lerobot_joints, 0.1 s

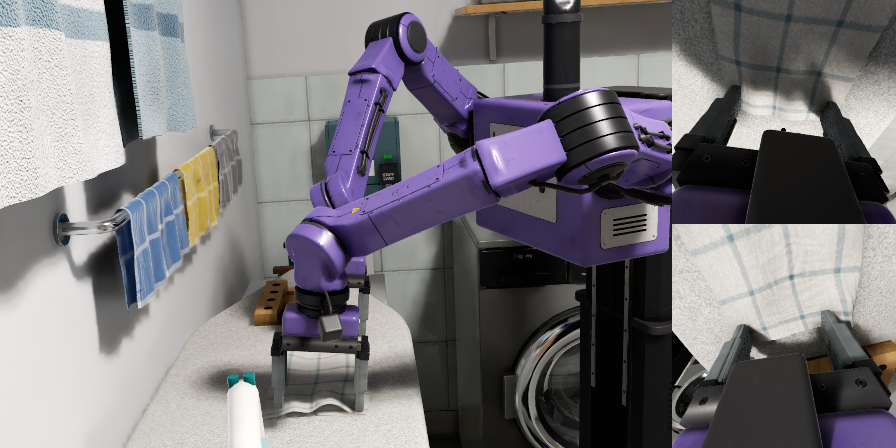R joints 138 -13 29 97 -11 -45 -8, 477 -17 157, 8 -3 -100, 92 -39 9, 82. L joints 113 37 50 86 -50 -72 -54, 582 222 158, 8 -4 -100, -92 39 -9, 94. Torso joints 735. Base. Camera 852 1121 612, -32 -92 -23, -94 34 -7
{"right_j1.pos": 137.9, "right_j2.pos": -13.4, "right_j3.pos": 28.9, "right_j4.pos": 97.4, "right_j5.pos": -11.1, "right_j6.pos": -44.9, "right_j7.pos": -7.6, "right_grip.pos": 87, "left_j1.pos": 112.9, "left_j2.pos": 36.6, "left_j3.pos": 49.6, "left_j4.pos": 86.1, "left_j5.pos": -49.7, "left_j6.pos": -72.4, "left_j7.pos": -53.7, "left_grip.pos": 100, "t1.pos": 734.6, "forward.pos": 0.0, "left.pos": 0.0, "turn_left.pos": 0.0}

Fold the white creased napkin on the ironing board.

{"right_j1.pos": 137.9, "right_j2.pos": -13.7, "right_j3.pos": 28.9, "right_j4.pos": 97.5, "right_j5.pos": -11.3, "right_j6.pos": -44.6, "right_j7.pos": -7.3, "right_grip.pos": 87, "left_j1.pos": 112.8, "left_j2.pos": 36.7, "left_j3.pos": 49.6, "left_j4.pos": 86.1, "left_j5.pos": -49.8, "left_j6.pos": -72.2, "left_j7.pos": -53.8, "left_grip.pos": 100, "t1.pos": 734.4, "forward.pos": 0.0, "left.pos": 0.0, "turn_left.pos": 0.0}
